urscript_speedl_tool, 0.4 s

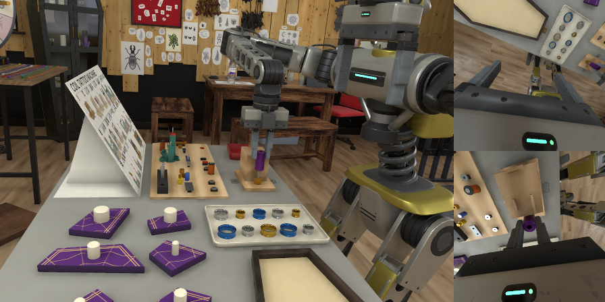R 109 287 906, 0 100 0, 99 0 17, 24. L 217 64 565, 0 100 0, -35 0 94, 110. Base. Camera 383, 2 30 95, 100 -7 0

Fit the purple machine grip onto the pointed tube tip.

speedl(in_tool([0.001, -0.001, 0.024, 0.00, 0.00, 0.00]), a=5) # right
rq_move(254) # right
speedl(in_tool([0.000, 0.000, 0.000, 0.00, 0.00, 0.00]), a=5) # left
rq_move(0) # left
set_base([0.000, 0.000, 0.000])
